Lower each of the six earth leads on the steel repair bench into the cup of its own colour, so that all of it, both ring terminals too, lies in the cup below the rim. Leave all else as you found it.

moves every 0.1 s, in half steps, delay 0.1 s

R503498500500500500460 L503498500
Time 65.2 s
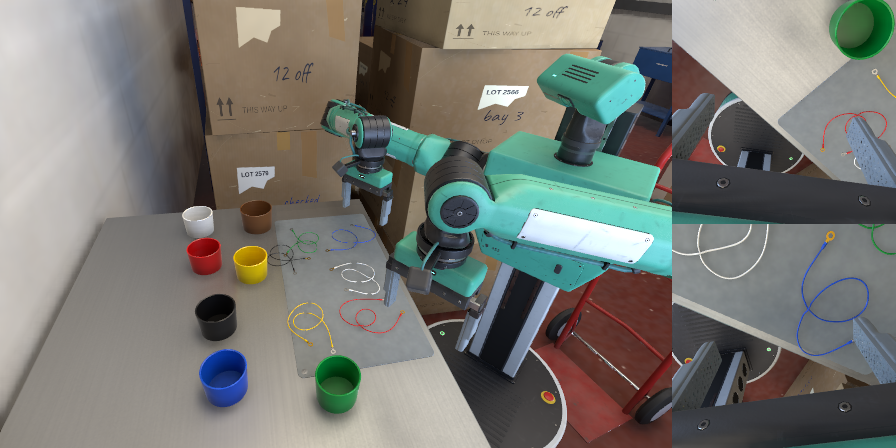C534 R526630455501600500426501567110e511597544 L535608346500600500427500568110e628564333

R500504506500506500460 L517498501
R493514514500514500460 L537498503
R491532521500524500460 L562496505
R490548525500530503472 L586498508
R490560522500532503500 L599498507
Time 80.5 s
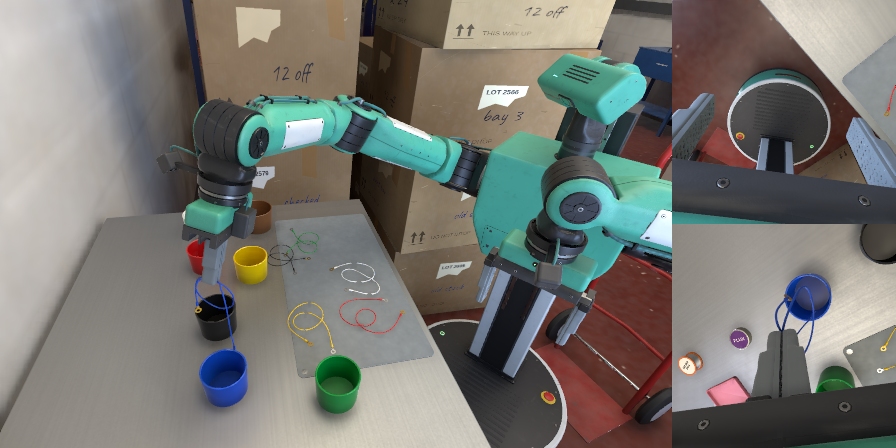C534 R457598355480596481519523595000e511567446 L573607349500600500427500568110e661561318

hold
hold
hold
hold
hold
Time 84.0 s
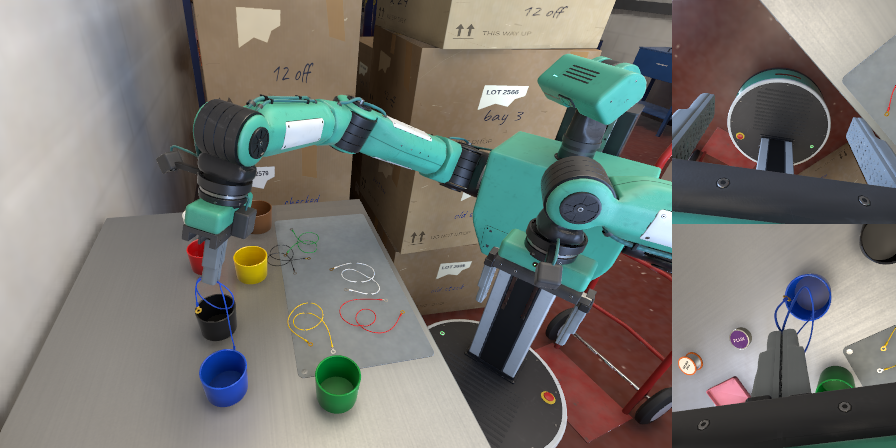C534 R457598355480596481519523595000e511567446 L573607349500600500427500568110e661561318

hold
hold
hold
hold
hold
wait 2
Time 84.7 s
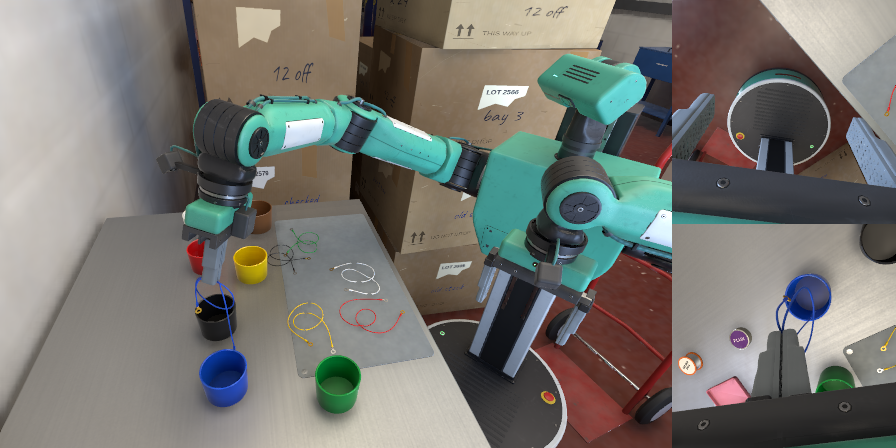C534 R457598355480596481519523595000e511567446 L573607349500600500427500568110e661561318

hold
hold
hold
R502508493499500498500
R500520487
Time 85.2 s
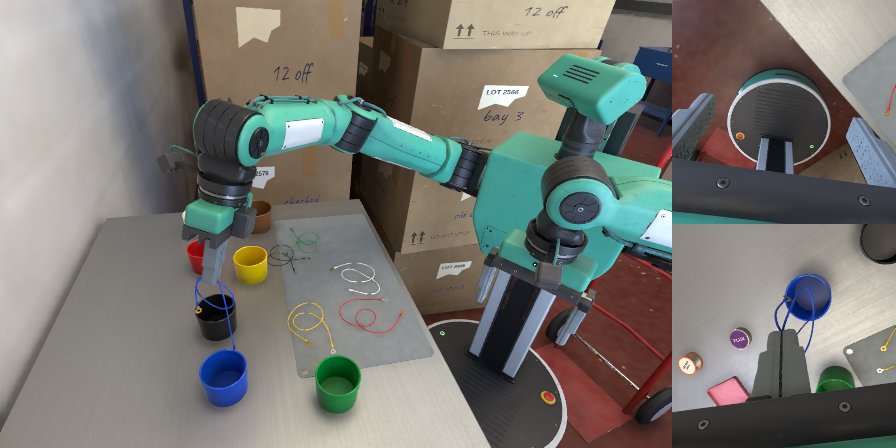C534 R457598355480596481519523595000e511567446 L573607349500600500427500568110e661561318

R501536489
R505546496500500500500
R508554501
R513554500
R513552500e488518508
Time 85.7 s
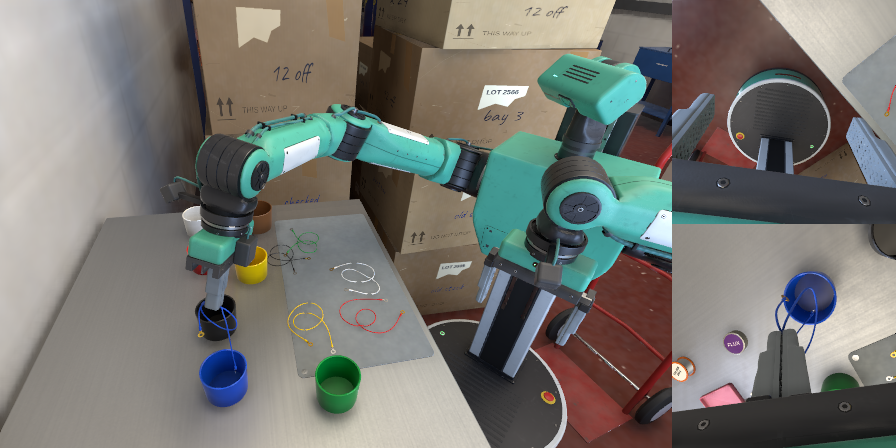C534 R457610353481596481519523595000e509571446 L573607349500600500427500568110e661561318

R514552498e491516505
R514552498
R513554500
R508554501
R503550500501492502500
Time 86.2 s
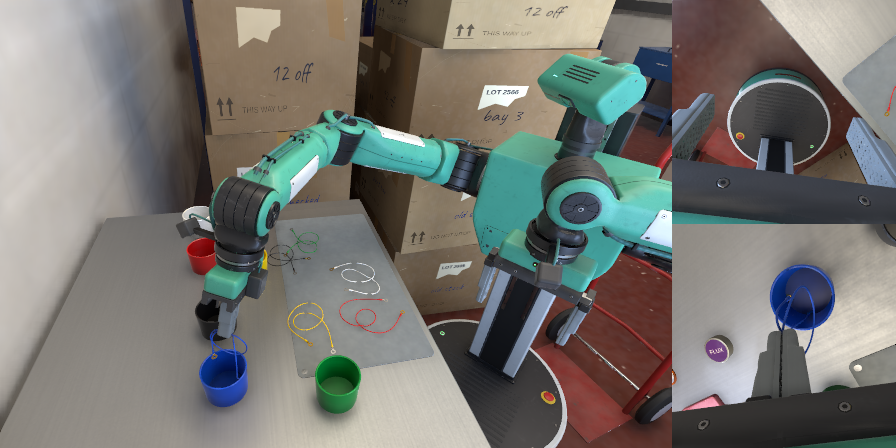C534 R460625352481596481519523595000e505576450 L573607349500600500427500568110e661561318

R498538501509460508500
R496524501516426515500e498518489
R494516502518406518500e499514490
R494512502520400520500e498516489
R494516502521400521500e498520491
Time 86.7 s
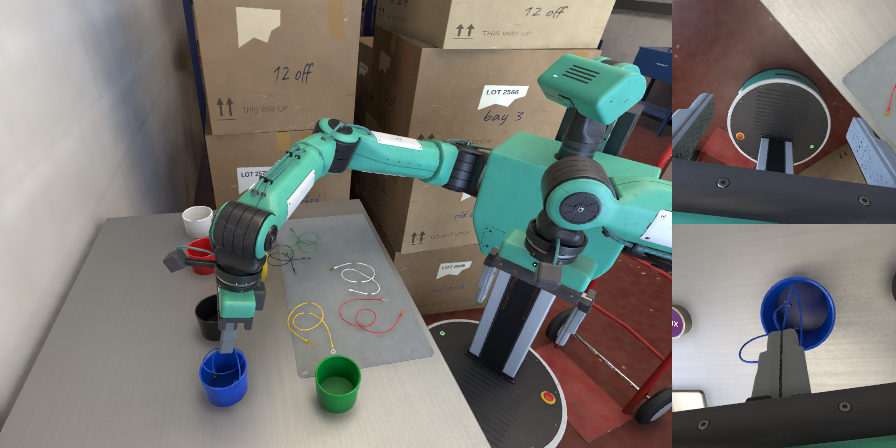C534 R459633352481596481464512593000e504581450 L573607349500600500427500568110e661561318

R494518502521400521500e498520491
R494518502520400520500e498520491
R496518501520400520500e499516490
R498520501521400521500
R501522502521400521500
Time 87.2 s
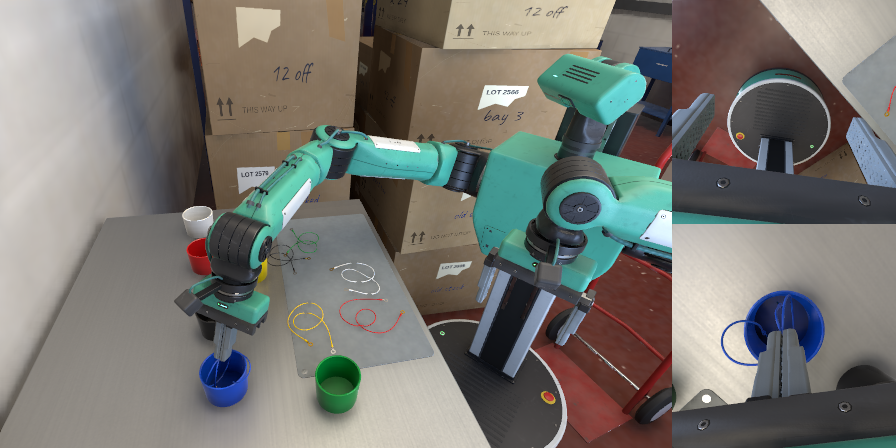C534 R457639352481596481405487527000e503584450 L573607349501600500427500568110e661561318

R501526502521400521500
R501528502521400521500e499516493
R501534502521400521500
R503534500520402520500
R501542502517416517500
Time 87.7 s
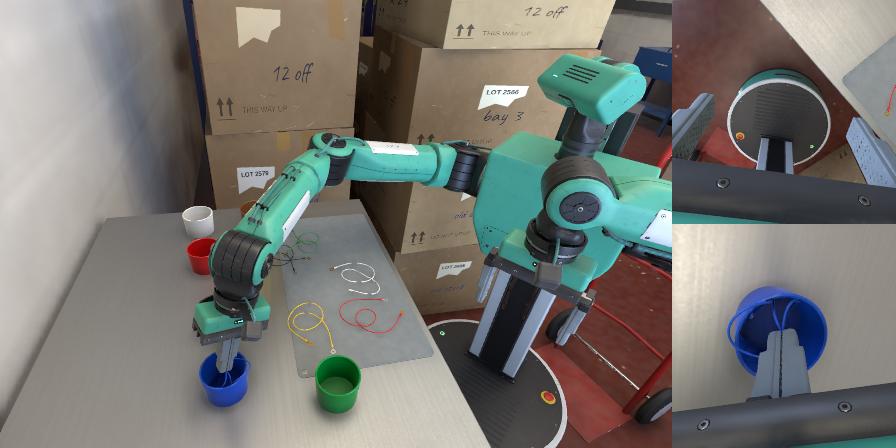C534 R457647352480596481426473439000e501589450 L573607349500600500427500568110e661561318

R500544500515434514500
R499536498508460509500e501520486
R499526496504482505514e505512485
hold
hold
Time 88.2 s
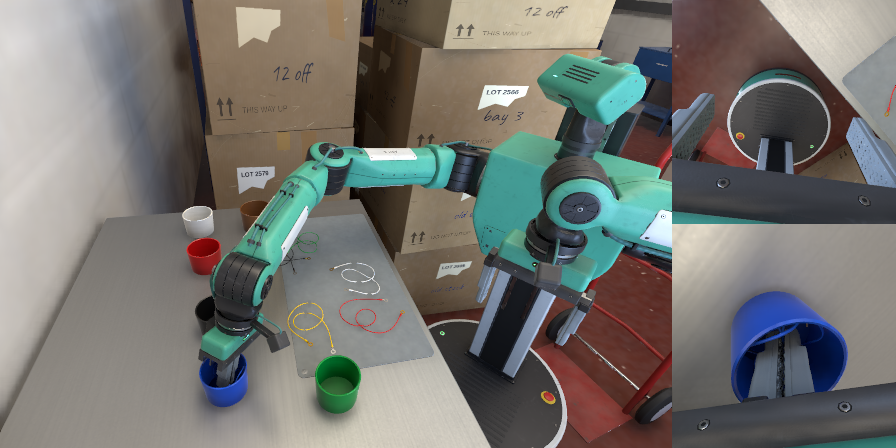C534 R456656352480596481460475412013e501594449 L573607349501600500427500568110e661561318

R501498502
hold
hold
hold
hold
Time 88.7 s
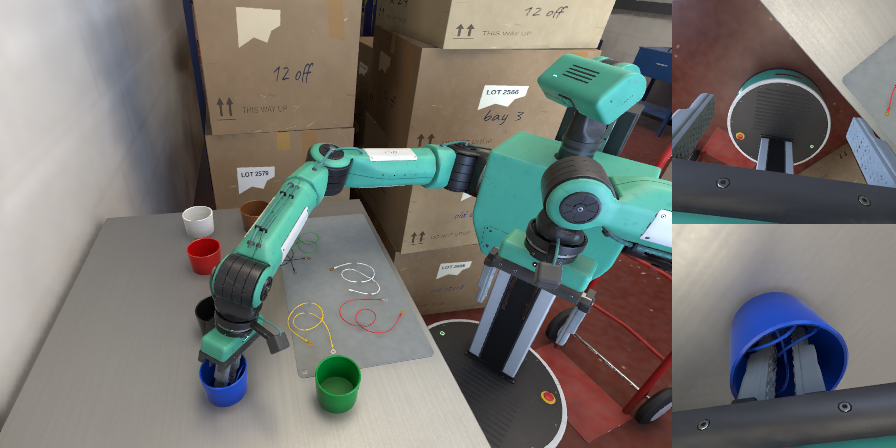C534 R456657352480596481460474412014e501595449 L573607349501600500427500568110e661561318

hold
R508472506
R513446512
R518418518
R523410520500498500540e502460517
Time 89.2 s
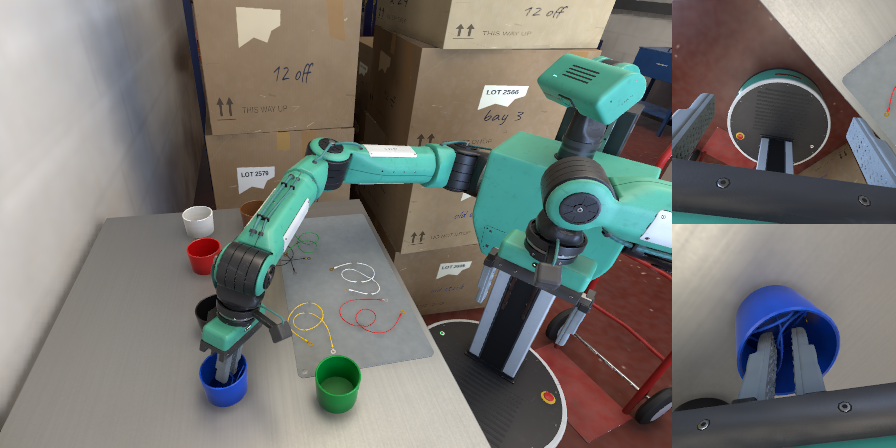C534 R458650353480596481460474412014e500592451 L573607349501600500427500568110e661561318

R520414517500498500540e505458512
R516430515500500500540
R509460508500500500530
R505486503
R503498500
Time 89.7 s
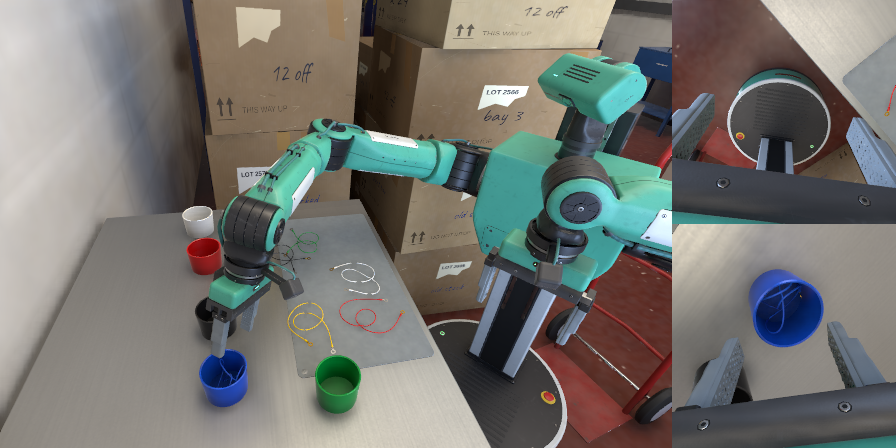C534 R461633356480596481461474412070e501583456 L573607349500600500427500568110e661561318

hold
hold
hold
R503500495505494496460
R504506489511488491460
R504516483516484488460
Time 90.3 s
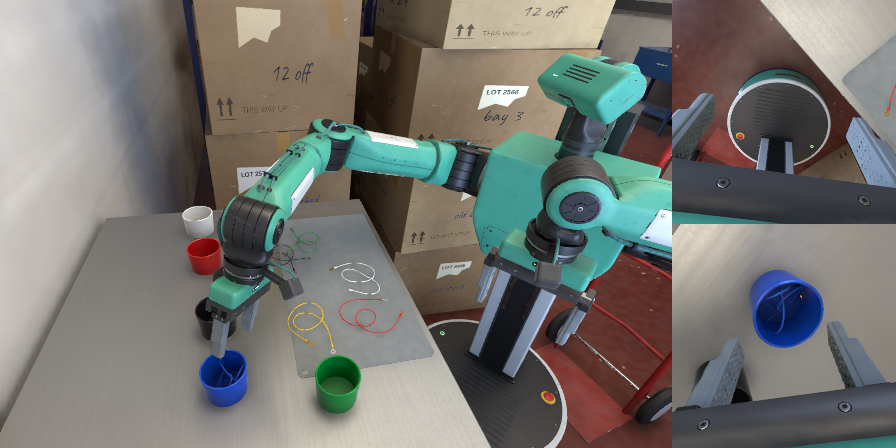C534 R461633356481597481462476411064e501583455 L573607349500600500427500568110e661561318

R505524485518480487460
R505528488518478487476
R503528495518478487500
R504526499515482490500
R504522502511488491500
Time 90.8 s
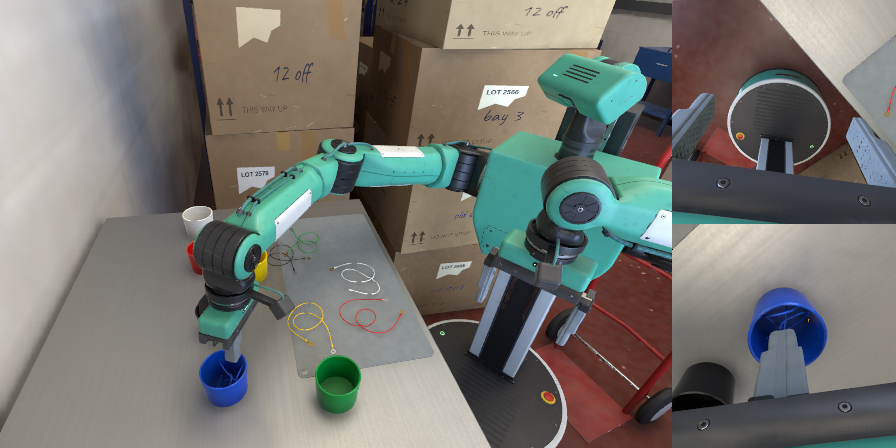C534 R461639352495600495477494403000e507589438 L573607349501600500427500568110e661561318

R503528503506494495500
R503540503
R500546503
R498544501
R500536500
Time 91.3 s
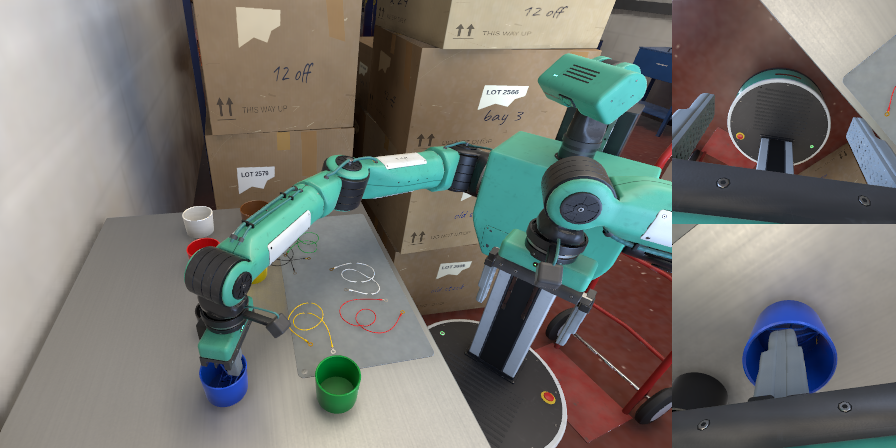C534 R461649352500600500483500401000e509595433 L573607349500600500427500568110e661561318

R500524503
R503512503
R503502503
hold
hold
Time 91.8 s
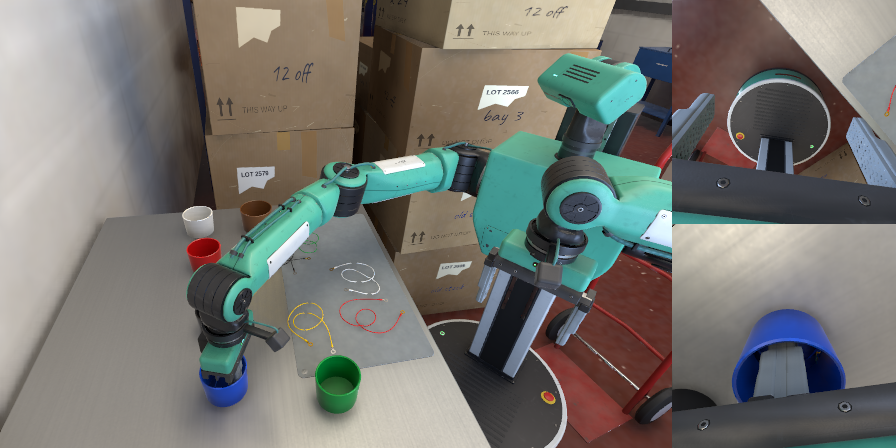C534 R461655352500600500483500401000e509598433 L573607349500600500427500568110e661561318

hold
hold
R503496503
hold
hold
hold
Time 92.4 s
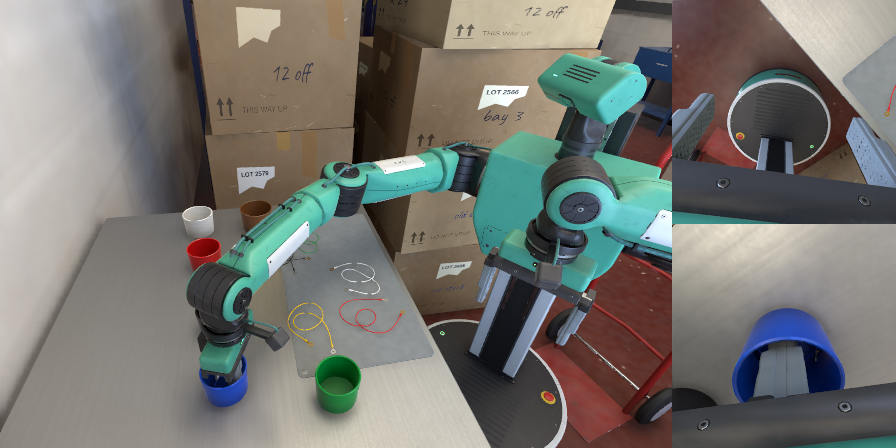C534 R461655352500600500483500402000e509598433 L573607349500600500427500568110e661561318

hold
hold
R504472505e508486488
R504444505e513472484
R504416502
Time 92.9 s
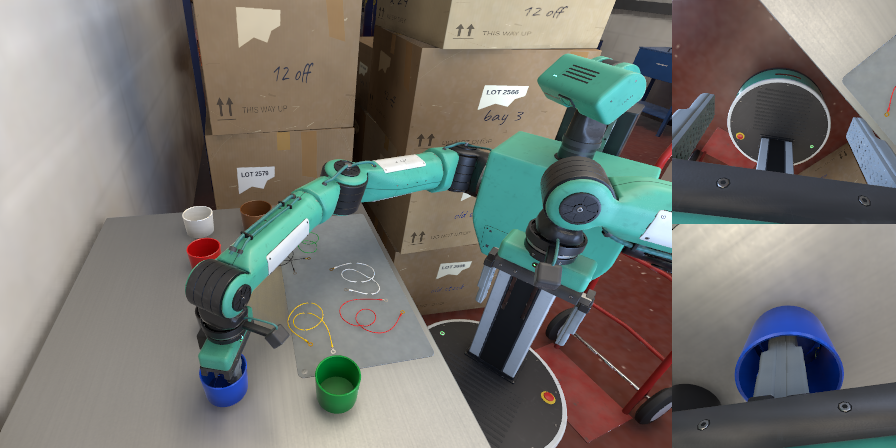C534 R461652352500600500483500402000e509597433 L573607349501600500427500568110e661561318

R504406502500500500540
R505410503500500500540
R505430503500500500540
R503460503500500500540
hold
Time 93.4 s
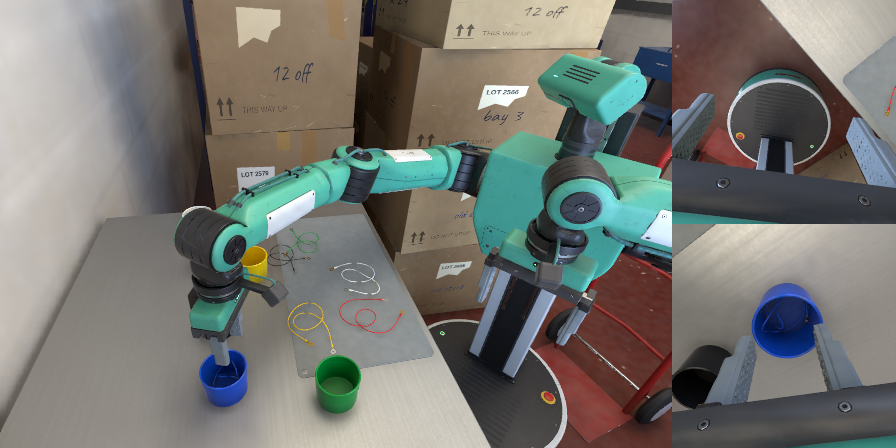C534 R461631352500600500483500402059e513587429 L573607349500600500427500568110e661561318

R504498505
hold
hold
hold
hold
hold
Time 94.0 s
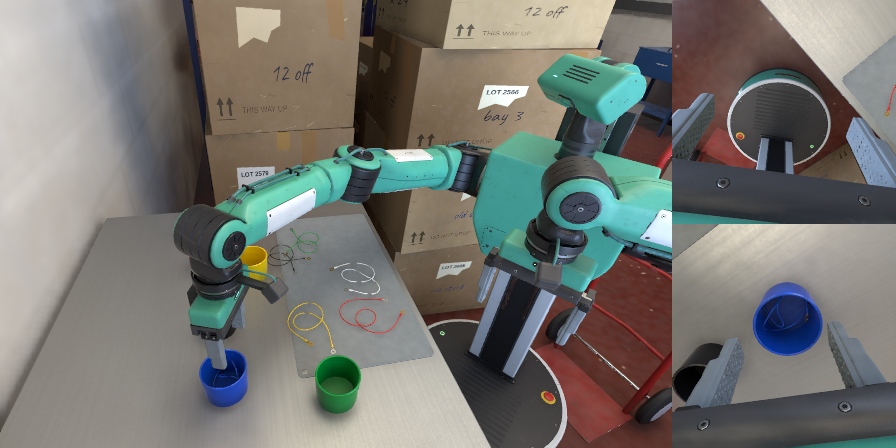C534 R461630352500600500483500401070e514587428 L573607349500600500427500568110e661561318

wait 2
R513502521500492500470
R522504541500484500500e455488576
R532506568498478501500e441480606
R545508583500474500500
R550508592500472500500
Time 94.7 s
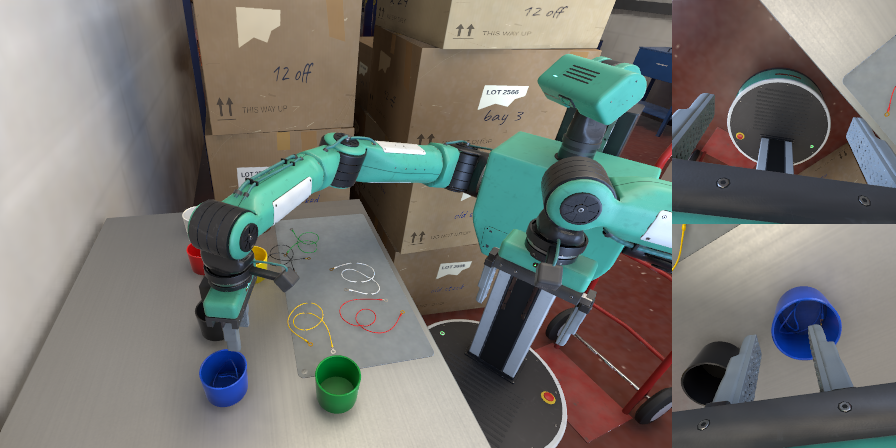C534 R465632359499600500493500400040e506584444 L573607349500600500427500568110e661561318

R550510589500472500500
R550510589502472499500e475502603
R549514587502472499500e482504595
R547522586502472499500e486512591
R544536581500472497500e488522581
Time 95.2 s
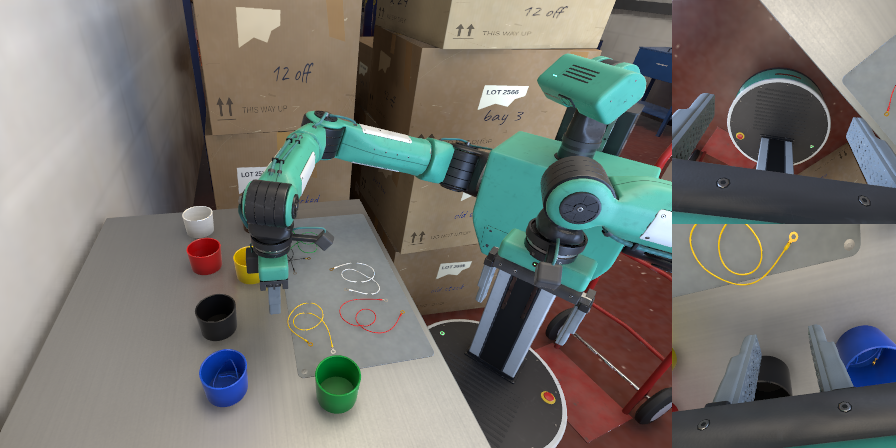C534 R477635382499600500518500402040e496583474 L573607349500600500427500568110e661561318

R537556568500472497500
R530572553502472499500
R520574533502472499500
R512566516502472499500
R505550506500476500500e497518500
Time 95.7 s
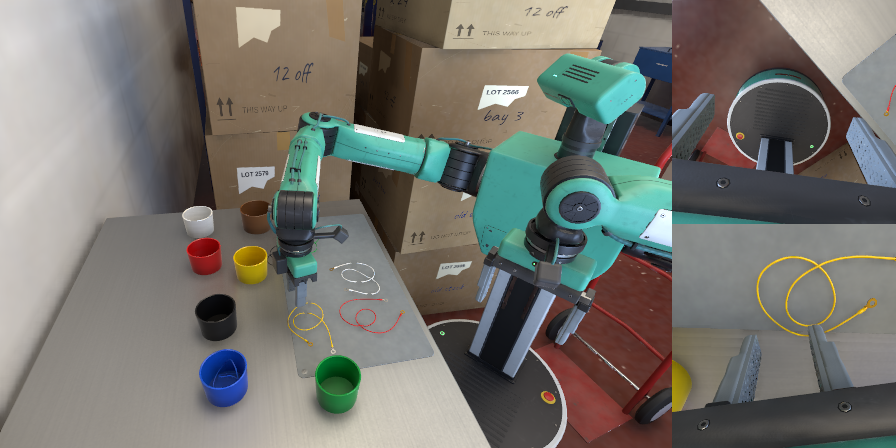C534 R486650398500600500542500409040e494591491 L573607349501600500427500568110e661561318

R504534502500484500500
R504516502500492500500
hold
hold
hold
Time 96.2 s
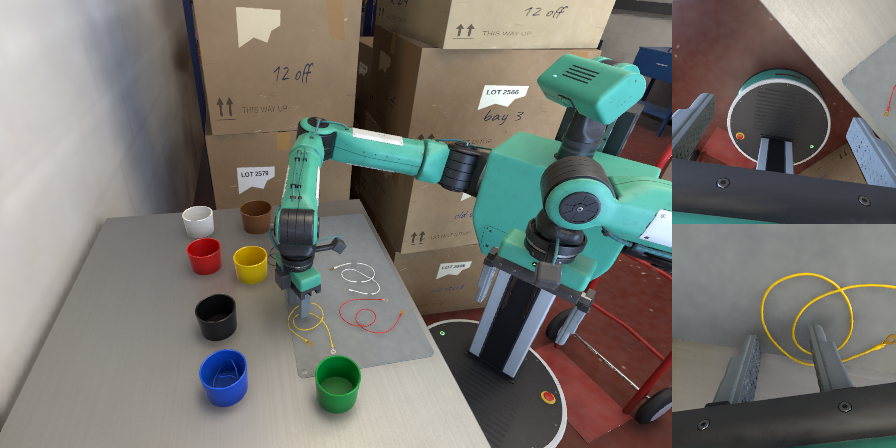C534 R486658399500600500554500416040e494594492 L573607349501600500427500568110e661561318

hold
hold
R500496497
hold
hold
R503498500
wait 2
R499502498501498502500
R496504498
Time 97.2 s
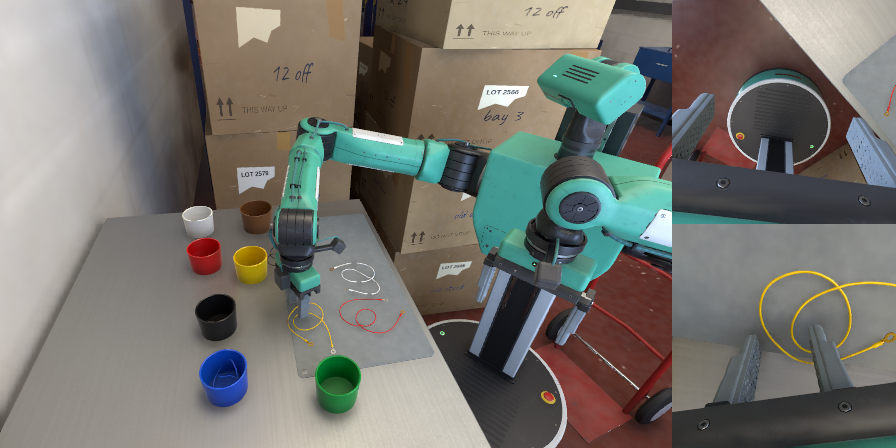C534 R486658399500600500554500416040e494594491 L573607349501600500427500568110e661561318

R496506498
R499508498
R503510500
R503508500
R501508502
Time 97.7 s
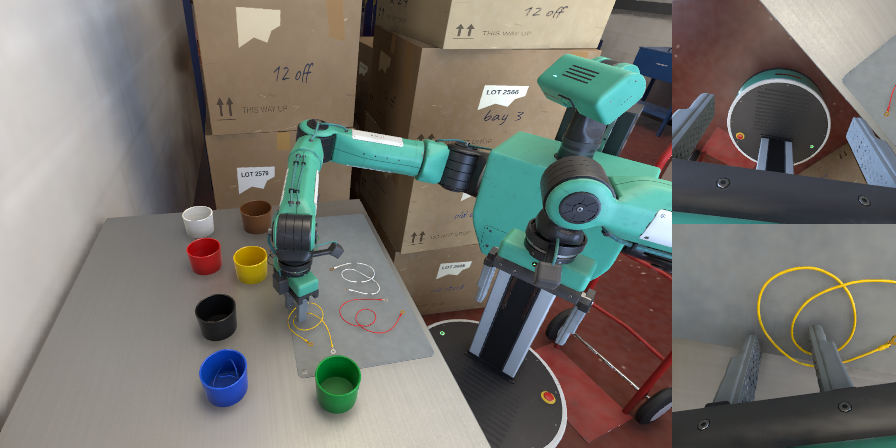C534 R485661398500600500554500416040e493595490 L573607349501600500427500568110e661561318

R503498500
hold
hold
hold
hold
hold
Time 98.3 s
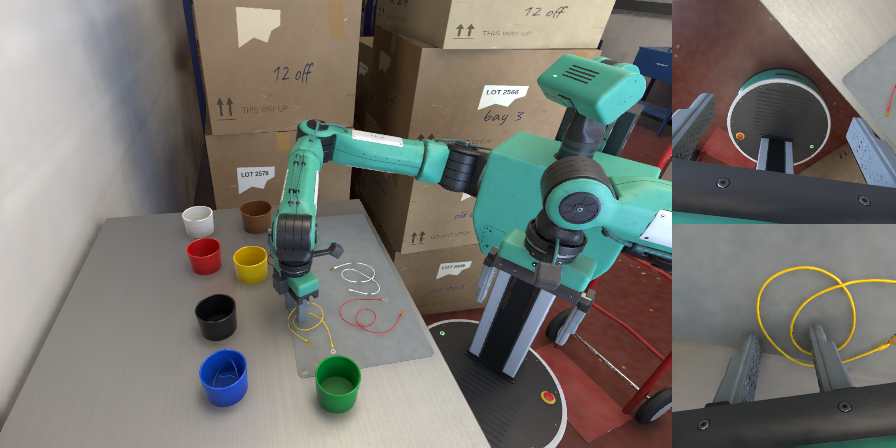C534 R485661398500600500554500416040e493595490 L573607349501600500427500568110e661561318

R501498502500500500460
hold
hold
hold
hold
hold
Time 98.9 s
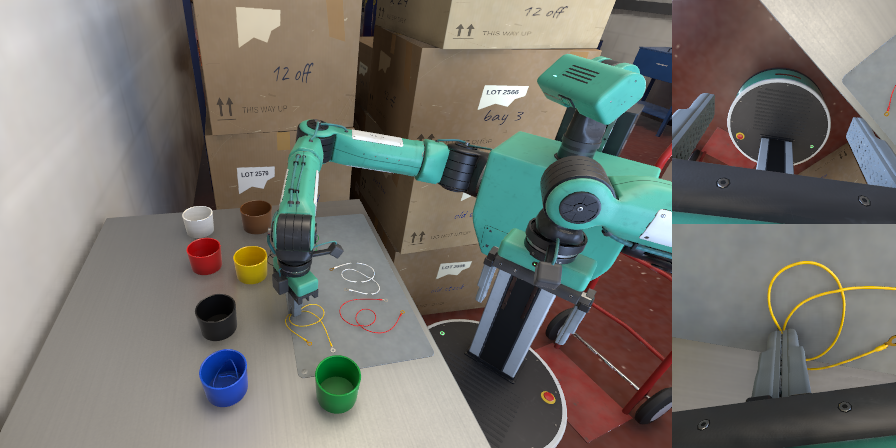C534 R485661398500600500554500416000e493595491 L573607349501600500427500568110e661561318

hold
hold
hold
hold
R503474500
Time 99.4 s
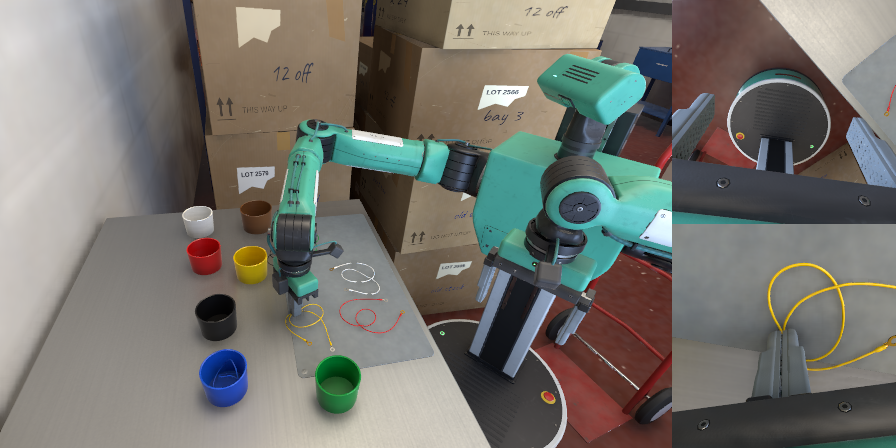C534 R485661398500600500554500416000e493595491 L573607349501600500427500568110e661561318

R503448500
R503416500
R504398502e507460496
R503386503e509454495
R498386507e509458492
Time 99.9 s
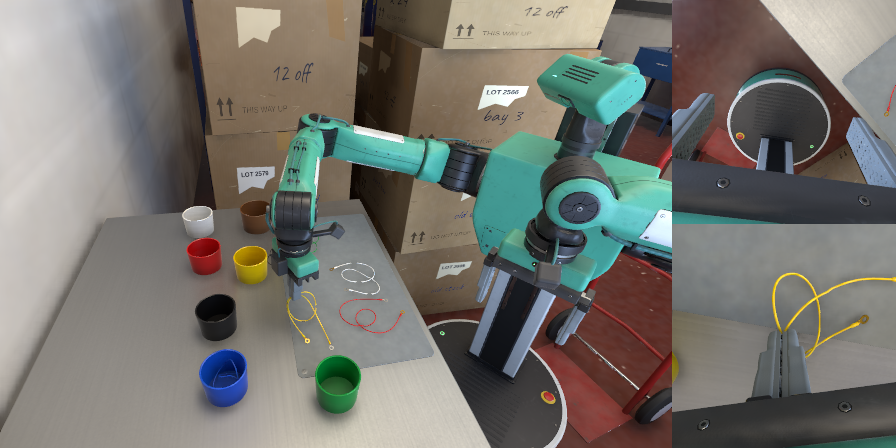C534 R485645398500600500554500416000e494590491 L573607349501600500427500568110e661561318

R490388513e509462498
R481392524e508466501
R467402539e509472513
R455416552e508480522
R441436564e506488529
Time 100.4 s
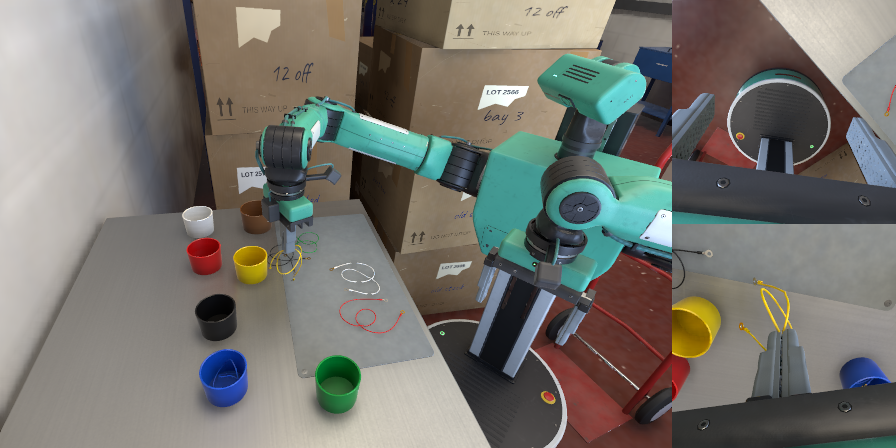C534 R480617403500600500554500416000e497580493 L573607349501600500427500568110e661561318

R435454572e503498531
R434474573e502506533
R435486569e502508530
R444494561e501508523
R457496548e502508517
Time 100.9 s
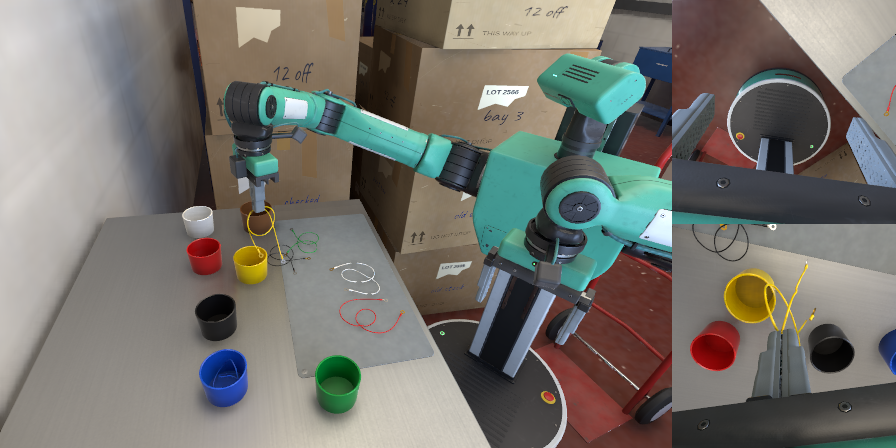C534 R463607421500600500554500416000e498579503 L573607349501600500427500568110e661561318

R470498536e501504510
R478498527
R489498515
hold
hold
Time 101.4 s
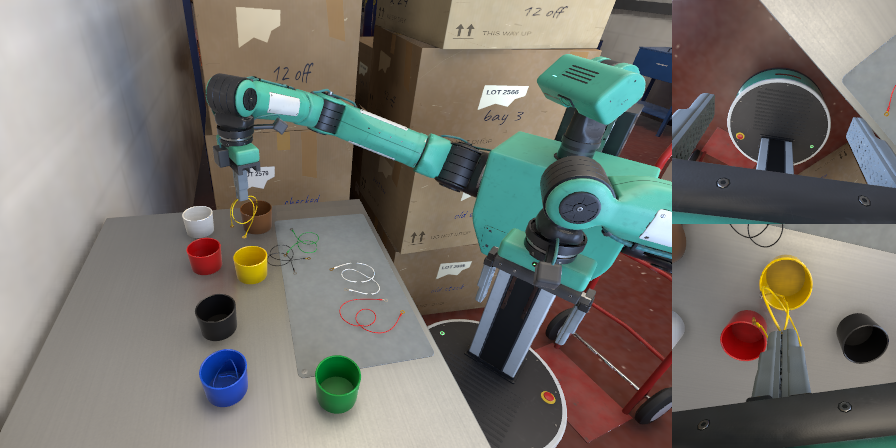C534 R454607430500600500554500416000e499581507 L573607349501600500427500568110e661561318

hold
hold
hold
hold
hold
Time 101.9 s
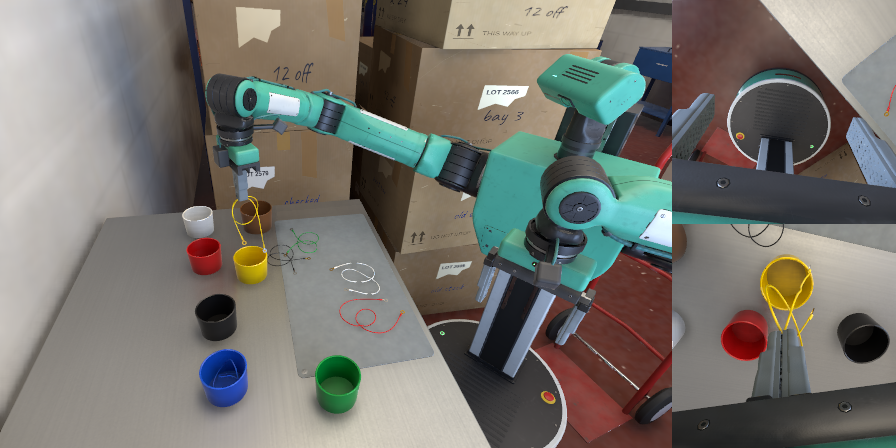C534 R454607430500600500554500416000e499581507 L573607349501600500427500568110e661561318

hold
hold
hold
hold
hold
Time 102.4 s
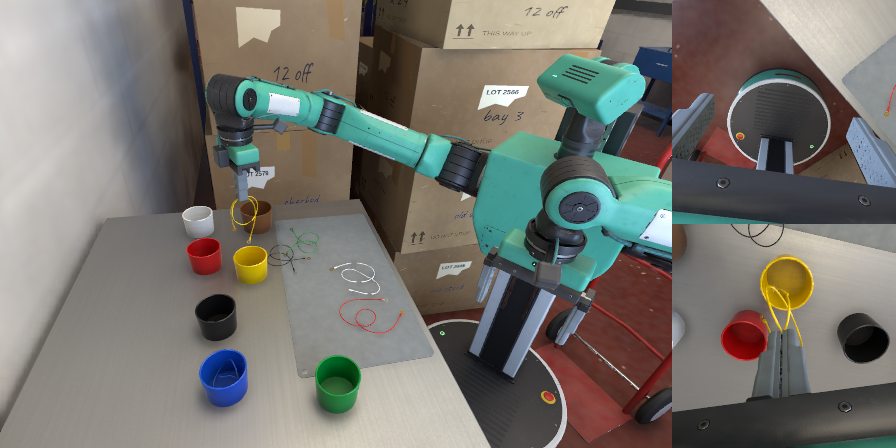C534 R454607430500600500554500416000e499581507 L573607349501600500427500568110e661561318

hold
hold
hold
hold
hold
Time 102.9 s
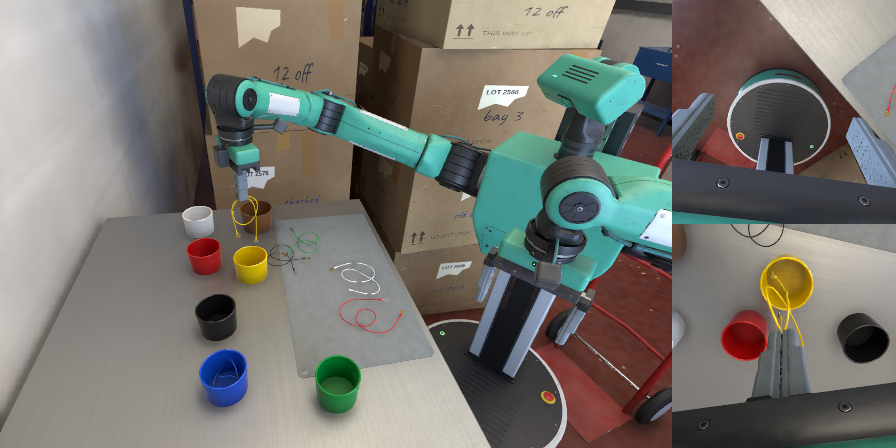C534 R454607430500600500554500416000e499581507 L573607349501600500427500568110e661561318

hold
hold
hold
hold
hold
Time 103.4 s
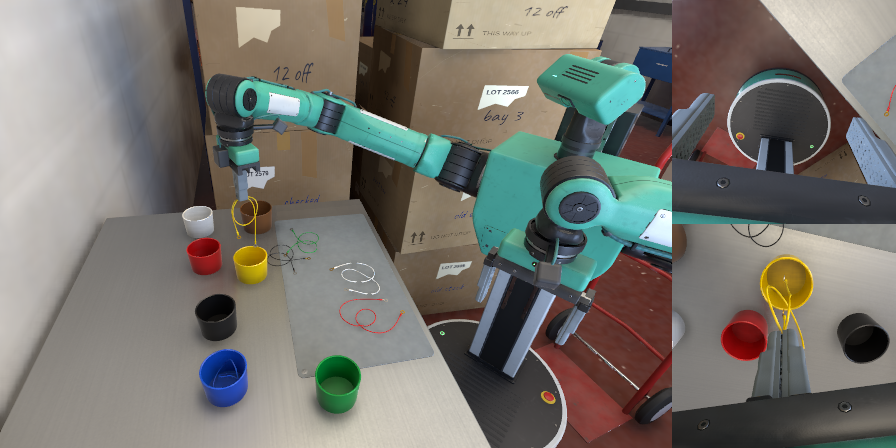C534 R454607430500600500554500416000e499581507 L573607349501600500427500568110e661561318

hold
hold
hold
hold
hold
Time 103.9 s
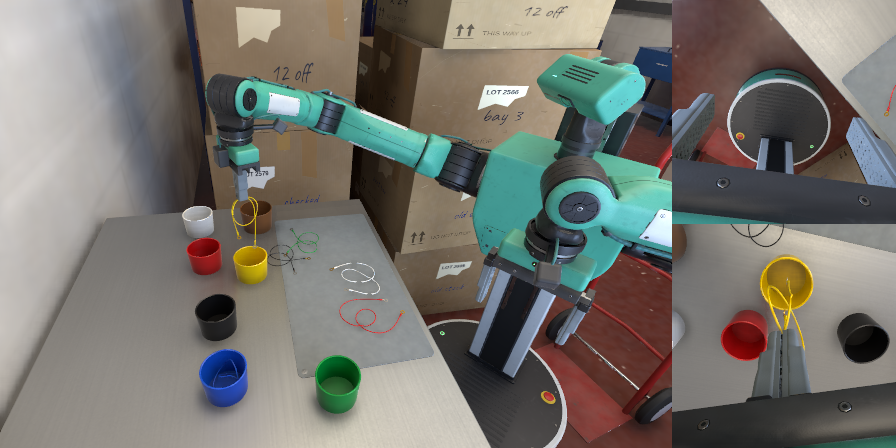C534 R454607430500600500554500416000e499581507 L573607349501600500427500568110e661561318

hold
hold
hold
hold
hold
hold
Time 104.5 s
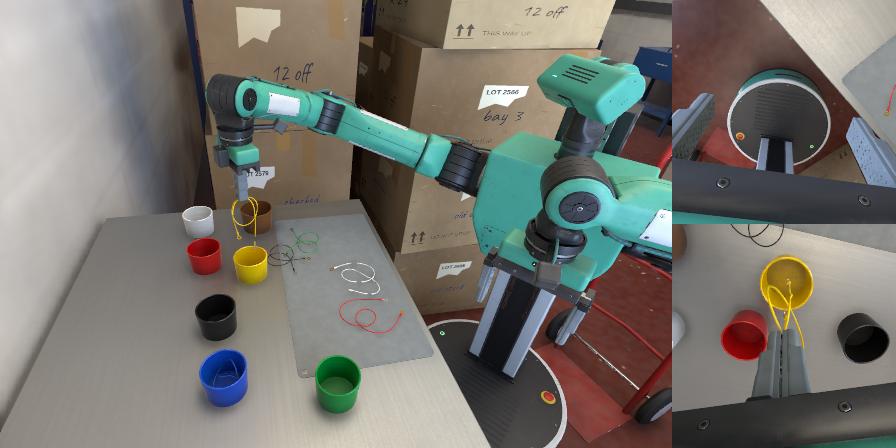C534 R454607430500600500554500416000e499581507 L573607349501600500427500568110e661561318

hold
hold
hold
hold
hold
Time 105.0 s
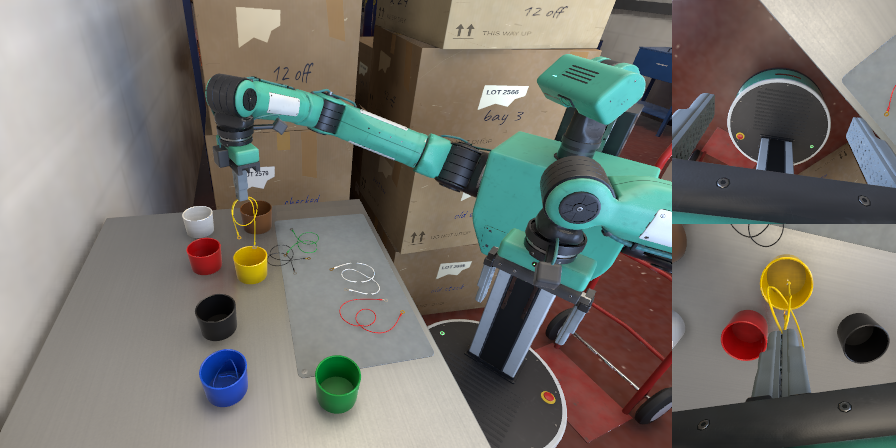C534 R454607430500600500554500416000e499581507 L573607349501600500427500568110e661561318

hold
hold
hold
hold
hold
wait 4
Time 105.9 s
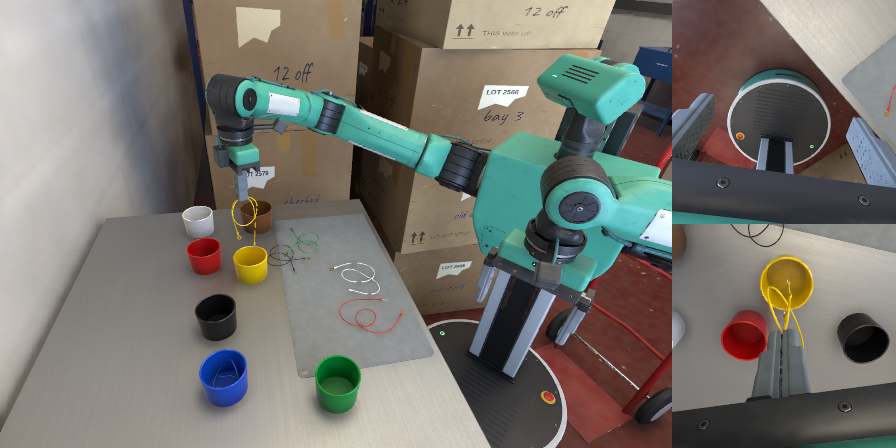C534 R454607430500600500554500416000e499581507 L573607349501600500427500568110e661561318

hold
hold
hold
hold
hold
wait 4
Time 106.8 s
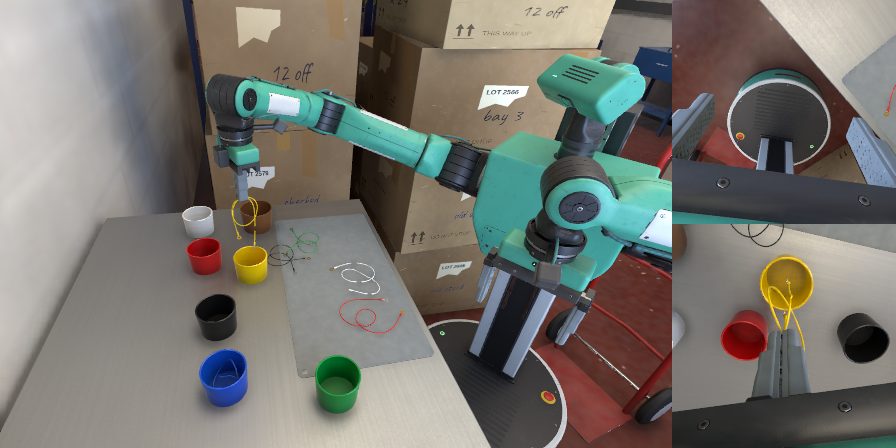C534 R454607430500600500554500416000e499581507 L573607349501600500427500568110e661561318

hold
hold
hold
hold
hold
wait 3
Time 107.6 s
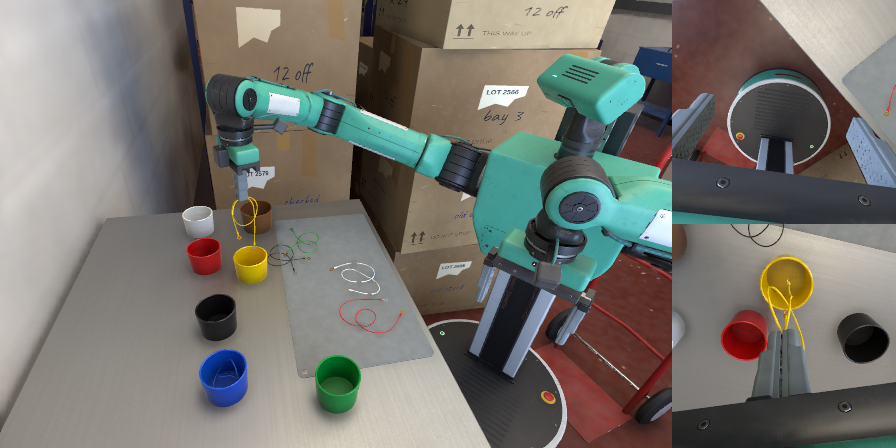C534 R454607430500600500554500416000e499581507 L573607349501600500427500568110e661561318

hold
hold
hold
hold
hold
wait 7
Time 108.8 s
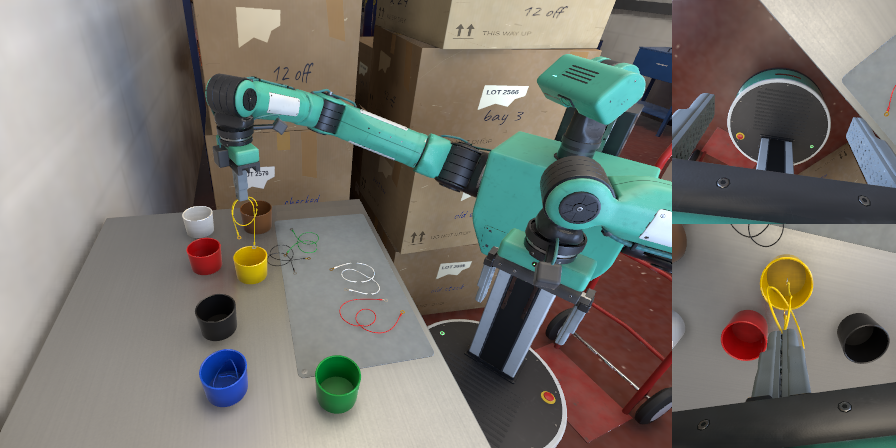C534 R454607430500600500554500416000e499581507 L573607349501600500427500568110e661561318

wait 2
R502508493500502500500
R502520487
R508532493502502499500
R514538504
R520540511
